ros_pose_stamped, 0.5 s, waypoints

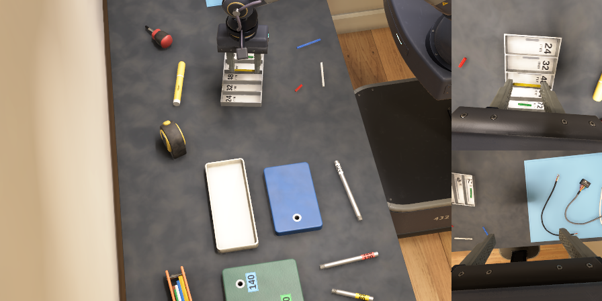R 471 -134 201, 0 0 -100, 0 -100 0, 110. L 564 109 46, 0 1 -100, 97 -23 -1, 48. Camera 682 1186 1347, -3 -55 -84, -99 14 -6
right_pose: {position: {x: 0.4712, y: -0.1345, z: 0.2006}, orientation: {x: 1.000, y: 0.000, z: -0.001, w: 0.000}}
right_gripper: {position: 0.1100}
left_pose: {position: {x: 0.5637, y: 0.1095, z: 0.0461}, orientation: {x: -0.785, y: -0.620, z: 0.000, w: 0.003}}
left_gripper: {position: 0.0476}

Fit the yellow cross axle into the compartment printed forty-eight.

right_pose: {position: {x: 0.4710, y: -0.1343, z: 0.2007}, orientation: {x: 1.000, y: 0.000, z: -0.001, w: 0.000}}
left_pose: {position: {x: 0.5679, y: 0.1096, z: 0.0386}, orientation: {x: -0.776, y: -0.630, z: 0.002, w: 0.000}}
left_gripper: {position: 0.0433}
